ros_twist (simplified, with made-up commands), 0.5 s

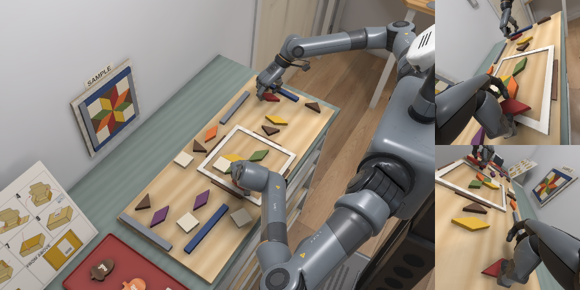R 547 -284 55, 0 1 -100, 50 87 1, 25, tips 17 18 108, 27 75 110, 6 44 75, -13 41 66. L 428 138 68, 0 1 -100, -66 75 0, 18, tips 17 -23 108, 26 -68 109, 6 -45 64, -14 -43 57. Camera 133 831 1181, 31 -55 -77, -86 -50 1

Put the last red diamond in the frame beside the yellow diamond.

right_twist: {linear: {x: 0.012, y: -0.046, z: -0.018}, angular: {x: 0.01, y: 0.01, z: 0.07}}
right_gripper: {position: 0.025}
right_thumb: {thumb_x: 0.000, thumb_y: 0.000, thumb_z: 0.000}
right_index: {index_x: 0.000, index_y: 0.000, index_z: 0.000}
right_middle: {middle_x: 0.000, middle_y: 0.000, middle_z: 0.000}
right_ring: {ring_x: 0.000, ring_y: 0.000, ring_z: 0.000}
left_twist: {linear: {x: 0.009, y: -0.159, z: -0.015}, angular: {x: 0.01, y: -0.02, z: -1.10}}
left_gripper: {position: 0.003}
left_thumb: {thumb_x: 0.000, thumb_y: 0.000, thumb_z: 0.000}
left_index: {index_x: 0.000, index_y: 0.000, index_z: 0.000}
left_middle: {middle_x: 0.000, middle_y: 0.000, middle_z: 0.000}
left_ring: {ring_x: 0.000, ring_y: 0.000, ring_z: 0.000}
